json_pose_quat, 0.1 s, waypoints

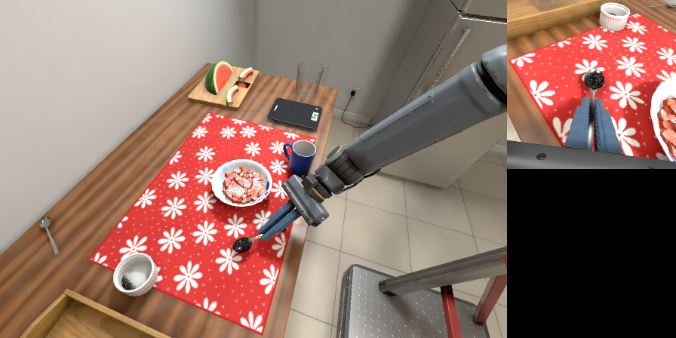R 700 35 41, 52 53 -67, 71 -71 0, 9. Camera 650 326 636, 20 -63 -75, -94 -33 3
{"arm": {"position": [0.700, 0.035, 0.041], "rotation": [0.157, -0.845, -0.349, -0.373], "gripper": 0.009}}

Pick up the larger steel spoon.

{"arm": {"position": [0.702, 0.028, 0.056], "rotation": [0.156, -0.847, -0.346, -0.372], "gripper": 0.007}}
